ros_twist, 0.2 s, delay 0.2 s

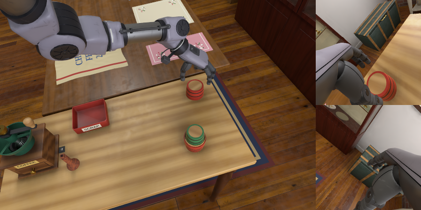R 623 -9 217, 0 0 -100, 100 0 0, 96, tips 15 -12 123, 26 105 124, 5 106 125, -16 106 122, -40 102 103. L 426 407 88, 0 0 -100, -87 50 0, 80, tips 15 0 124, 25 -94 126, 5 -94 125, -11 -40 66, -27 -37 60. Base. Camera 172 -55 664, 12 57 -81, 93 -34 -11

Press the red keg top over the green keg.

right_twist: {linear: {x: 0.000, y: 0.000, z: 0.000}, angular: {x: 0.00, y: 0.00, z: 0.00}}
right_gripper: {position: 0.096}
right_thumb: {thumb_x: 0.000, thumb_y: 0.000, thumb_z: 0.000}
right_index: {index_x: 0.000, index_y: 0.000, index_z: 0.000}
right_middle: {middle_x: 0.000, middle_y: 0.000, middle_z: 0.000}
right_ring: {ring_x: 0.000, ring_y: 0.000, ring_z: 0.000}
right_little: {little_x: 0.000, little_y: 0.000, little_z: 0.000}
left_twist: {linear: {x: -0.001, y: 0.001, z: -0.028}, angular: {x: 0.00, y: 0.00, z: 0.00}}
left_gripper: {position: 0.080}
left_thumb: {thumb_x: 0.000, thumb_y: 0.000, thumb_z: 0.000}
left_index: {index_x: 0.000, index_y: 0.000, index_z: 0.000}
left_middle: {middle_x: 0.000, middle_y: 0.000, middle_z: 0.000}
left_ring: {ring_x: 0.000, ring_y: 0.000, ring_z: 0.000}
left_little: {little_x: 0.000, little_y: 0.000, little_z: 0.000}
cmd_vel: {linear: {x: 0.000, y: 0.000}, angular: {z: 0.00}}
